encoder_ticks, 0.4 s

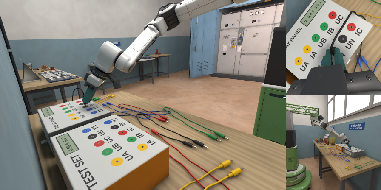R joints 76 82 -121 88 40 -46 82, 863 -419 128, 44 -36 -82, -63 -78 0, 11. Torso joints 575. Base. Camera 999 238 335, -52 -80 -31, -83 56 -6
2908,2976,667,3047,2501,1528,2986,11,575,0,0,2048

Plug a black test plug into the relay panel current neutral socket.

2899,2958,652,3021,2486,1544,2995,0,575,0,0,2048
